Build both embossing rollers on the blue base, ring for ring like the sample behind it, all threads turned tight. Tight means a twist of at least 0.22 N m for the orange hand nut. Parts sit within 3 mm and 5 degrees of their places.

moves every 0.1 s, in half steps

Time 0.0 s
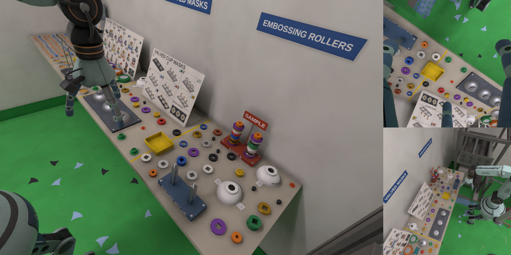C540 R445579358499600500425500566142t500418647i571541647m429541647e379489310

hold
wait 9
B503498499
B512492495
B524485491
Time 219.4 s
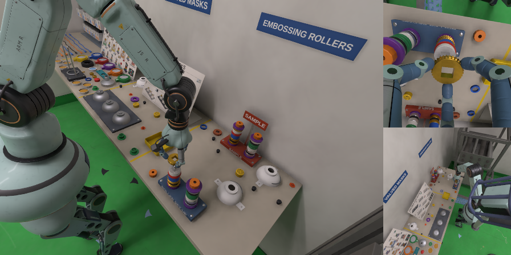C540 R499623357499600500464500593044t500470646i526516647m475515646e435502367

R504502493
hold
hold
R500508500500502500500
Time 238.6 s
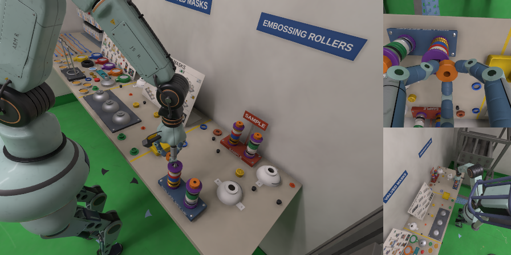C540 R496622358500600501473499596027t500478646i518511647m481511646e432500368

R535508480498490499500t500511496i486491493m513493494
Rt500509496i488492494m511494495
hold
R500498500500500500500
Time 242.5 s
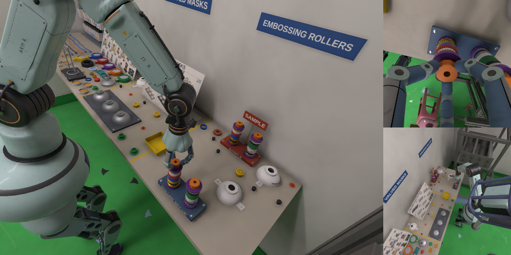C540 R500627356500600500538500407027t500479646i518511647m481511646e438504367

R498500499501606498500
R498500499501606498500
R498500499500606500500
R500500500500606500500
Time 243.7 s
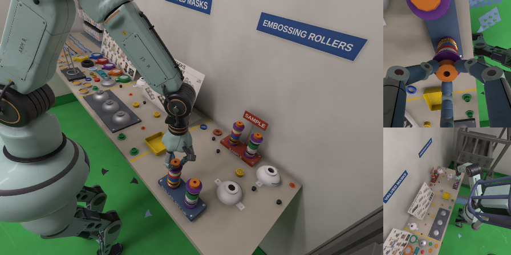C540 R499627356500600500400500501027t500478646i518510647m481511646e438503367

Rt500512495i485492493m512492494
R500500500500496500500t500507497i491495496m507495497
R500500500500488500500t500502499i497498499m502498499
R499500502500470500500t500499500i501500500m499501500
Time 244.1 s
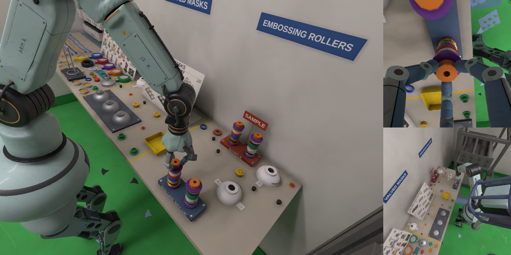C540 R499627356500600500400500497028t500477647i518511647m480511646e438503367

R499500502500436500500t500497500i503501500m498502500
R500502500500408500500t500495500i506503500m496503500
R500502500497396501500t500494499i507504499m494504500
R500500500497392501500t500496500m497502501
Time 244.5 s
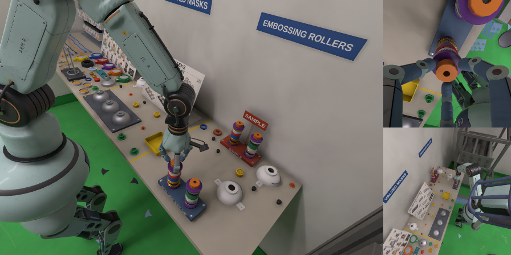C540 R499627356500600499427499432041t500471646i525514647m475514646e438503367

R500498500500392500500i502501500
R500500500500394500500
R500500500499394502500
R500500500499394502500
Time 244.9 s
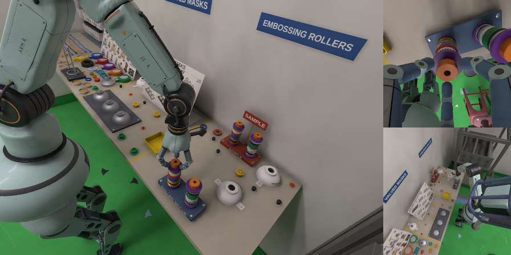C540 R499627356500600500499500400043t500470647i526515647m475514647e438503367

R500500500500394500500
R500500500500392500500m500501500
R501500498500392500500
R501500498499392502500
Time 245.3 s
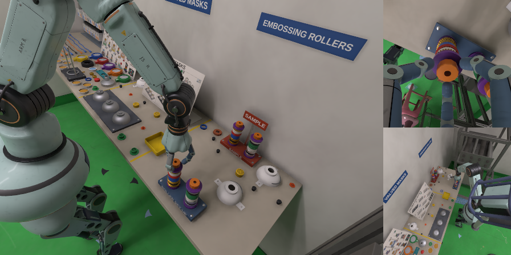C540 R499627356500600500572500431043t500470647i526515647m475515647e438503367

R500500500497394501500
R499500502500394500500
R500500500500392500500
R501500498499392502500
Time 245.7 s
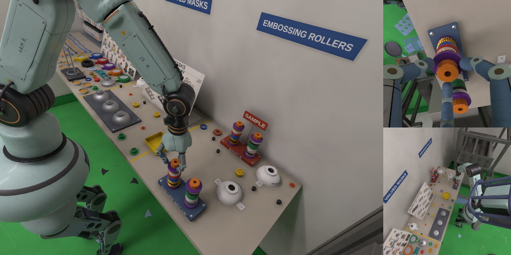C540 R499627356500600500600500495043t500470647i526515647m475515647e438503367

R500500500497394501500
R500500500498392499500
R500500500500392500500
R500500500499392502500
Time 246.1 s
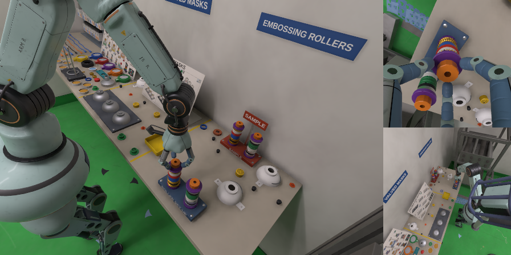C540 R499627356500600500566500575043t500470647i526515647m475515647e438503367

R500500500499394502500
R500500500499392502500
R500500500498394499500
R500500500498392499500
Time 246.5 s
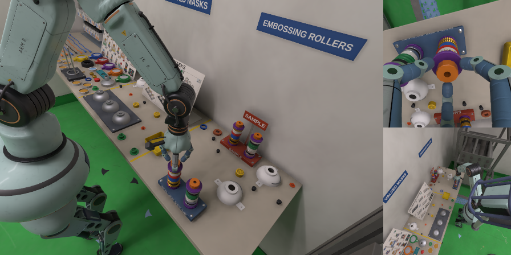C540 R499627356500600500490500600043t500470647i526515647m475515647e438503367

R500500500499392502500
R500500500499394502500
R500500500500392500500
R500500500500398500500
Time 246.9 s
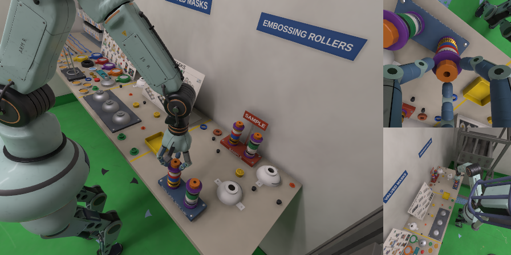C540 R499627356500600500421500562043t500470647i526515647m475515647e438503367

R500498500498428499500
R499498502498460499500
R499498502500482500500
hold
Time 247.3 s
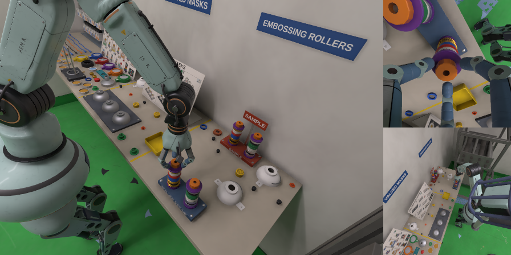C540 R499627356500600500407500537043t500470647i526515647m475515647e437503367

hold
Rt500501500i499499500m502498500
R500500500500506500500t500505500i495497500m505496500
R500500500500514500500t500505500
R500500500500536500500t500505500i495498500m505497500
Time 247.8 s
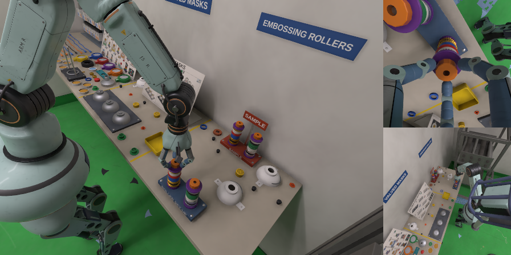C540 R499627356500600500409500542035t500474647i522513647m478512647e437503367

R500500500500558500500t500505500i495497500m505497500
R500500500500580500500t500505500i495497500m503498500
R500500500500598500500t500501500i499499500m502498499
R502502501501604498500t500506497i492496496m509494495
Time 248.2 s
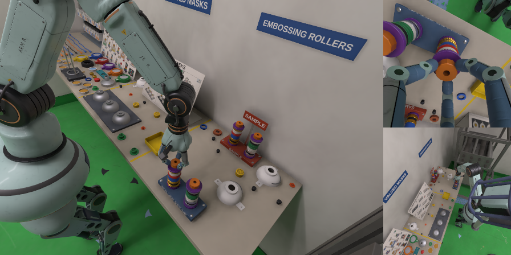C540 R499626356500600499447500585031t500476648i520511648m480512648e438503367

R502502501501606498500t500512494i486492492m516490491
R501500498503604499500t500516493i481490489m519488489
R501500498503604499500t500515494m518488490
R501500498500606500500t500514494i482490491
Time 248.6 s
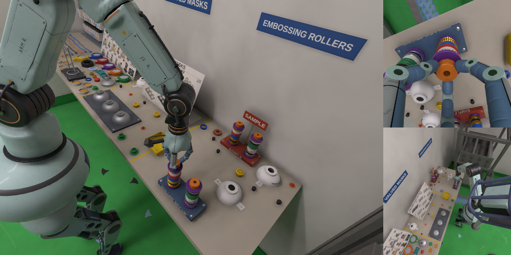C540 R500627356500600500523500597028t500478646i519511646m482512647e438503367

R501500498500608500500
R501500498501608498500
R501500498503606499500
R501498498503604499500
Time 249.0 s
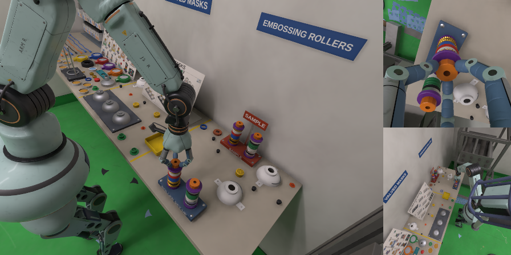C540 R500627356500600500586500550028t500478646i519511646m482512647e438504367

R501500498500606500500
R501500498500606500500
R499500497501606498500
R499500497501606498500
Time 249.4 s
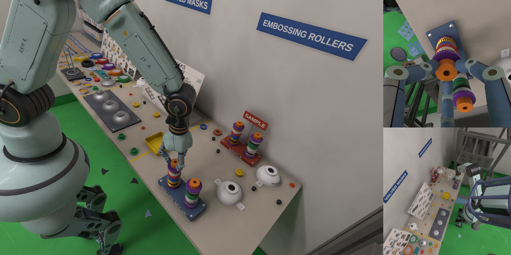C540 R500627356500600500596500473028t500477646i519510647m482511646e438504367

R498500499501606498500
R498500499501606498500i481491490
R498500499500608500500
R498500499502606501500
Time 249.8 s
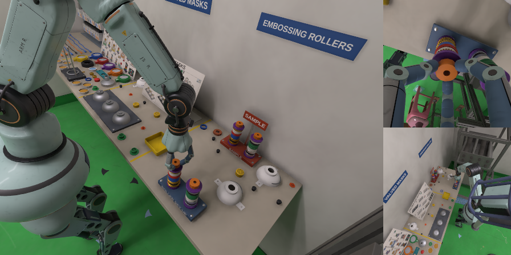C540 R500627355500600500547500412028t500477646i519510647m482511646e438504367

R498500499501604498500
R498500499501604498500
R498500499500606500500
R498500499500606500500
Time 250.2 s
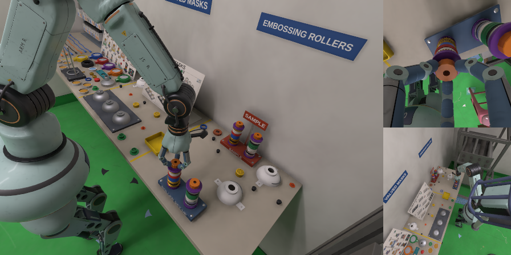C540 R499627355500600500470500405028t500477646i519510646m482511646e438504367

R500500500501606498500
R500498500501606498500
R500498500500606500500
R500500500500606500500
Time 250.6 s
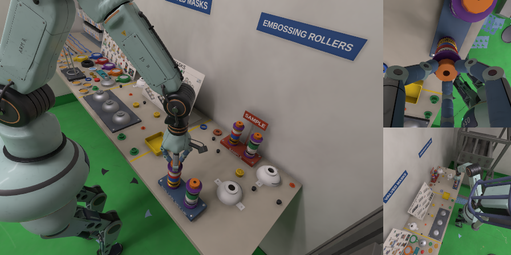C540 R499627356500600500415500447028t500477646i519510646m482511647e438503367

R500500500500598500500
R500498500500560500500
R500498500500522500500
hold
